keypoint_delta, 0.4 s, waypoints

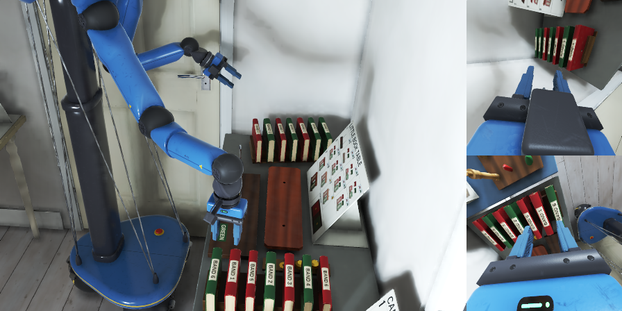R -3 917 954, -1 100 0, -96 0 29, 48. L 19 871 1806, 81 58 -11, -58 81 7, 42. Base. Camera 1209, 1 57 82, 100 -2 0

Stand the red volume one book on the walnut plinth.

R497500498502499500502500502 L498499499501499499501499500 B437452575
